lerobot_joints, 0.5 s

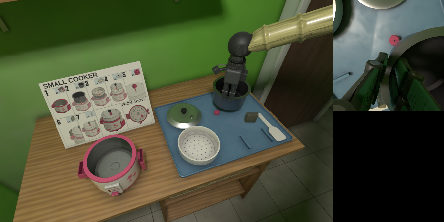R joints 143 50 31 115 114 66 9, 657 -337 976, 0 1 -100, 55 -84 -1, 15. Torso joints 582. Base. Camera 268 184 1531, 61 -32 -73, -52 -85 -6
{"j1.pos": 142.8, "j2.pos": 50.4, "j3.pos": 30.5, "j4.pos": 114.5, "j5.pos": 114.4, "j6.pos": 66.3, "j7.pos": 8.7, "grip.pos": 14, "t1.pos": 581.7, "forward.pos": 0.0, "left.pos": 0.0, "turn_left.pos": 0.0}

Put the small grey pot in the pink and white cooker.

{"j1.pos": 141.6, "j2.pos": 41.7, "j3.pos": 38.3, "j4.pos": 116.9, "j5.pos": 119.2, "j6.pos": 65.3, "j7.pos": 10.7, "grip.pos": 0, "t1.pos": 581.7, "forward.pos": 0.1, "left.pos": 0.0, "turn_left.pos": 0.0}
